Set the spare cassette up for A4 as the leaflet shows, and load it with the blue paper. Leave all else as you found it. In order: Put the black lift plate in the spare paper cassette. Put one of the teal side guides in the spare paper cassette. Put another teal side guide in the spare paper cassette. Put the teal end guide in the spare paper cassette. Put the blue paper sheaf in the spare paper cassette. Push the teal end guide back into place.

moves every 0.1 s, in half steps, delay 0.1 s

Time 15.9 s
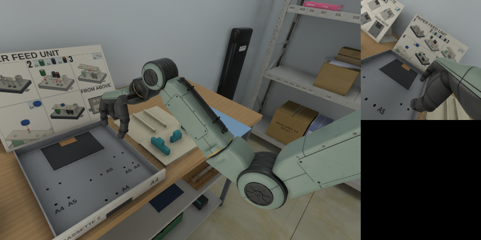C533 R461604379486599496423491563037t519516649i520592650m507552590r487548580e557589323

R606502521503506486500t500503500i500492499m500501498r500500498
R605506519501508484500t500501500i500499500m500501500r500500499
R600510518503508486500t500505500
R591516517503506489500t500502500i500501500r500500501
R562522511501504490500t500505499i500495499m500500499r500500499
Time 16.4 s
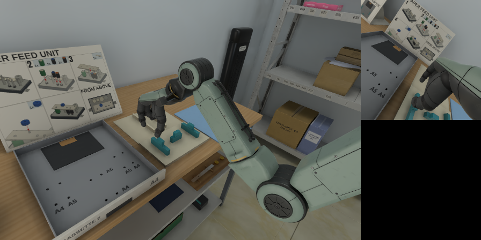C533 R489605385496600500427497568032t519520649i520590650m508553589r487548579e570594320

R533524507t500501500i499500500m500500501r500500501
R511516503t500501500m500500501
hold
R501500501i500501500
hold
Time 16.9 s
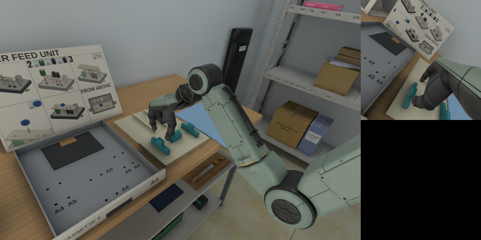C533 R496609386500600500428499569030t519522649i519590650m508552590r487548580e575596318

R500500500
hold
R500504500t500504500i500496500
R500512500500502500500t500505500i500495500
R500522500t500505500i500495500
R501530499t500504500i500495500
